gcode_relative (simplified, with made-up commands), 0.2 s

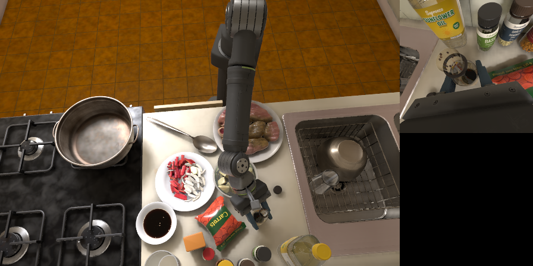R 783 237 948, 48 57 -67, 76 -65 0, 44. Camera 929 104 1830, -40 -14 -91, -27 96 -3

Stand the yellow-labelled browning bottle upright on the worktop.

G91 G1 X0.1 Y0.0 Z-0.7 A0.0 B0.0 C0.5 S74.4
